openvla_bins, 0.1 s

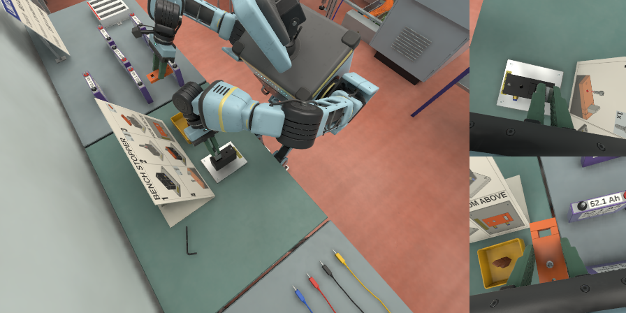R -292 -323 833, -37 61 70, -56 -75 36, 39. L -70 -19 751, 29 70 65, -81 54 -23, 10. Base. Camera 810, -1 -42 -91

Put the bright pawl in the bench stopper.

128 128 128 128 128 128 0 128 129 131 128 129 130 0 128 128 128
